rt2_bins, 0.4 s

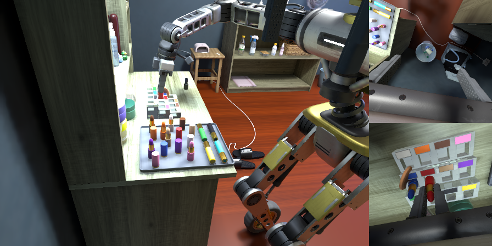R 467 -383 81, 18 -3 -98, 18 98 0, 15. L 460 241 407, 0 0 -100, 0 100 0, 110. Base. Camera 680 458 469, -30 -79 -53, -94 33 5

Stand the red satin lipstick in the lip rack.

0 128 128 120 128 128 128 233 128 128 128 128 128 128 0 128 128 128
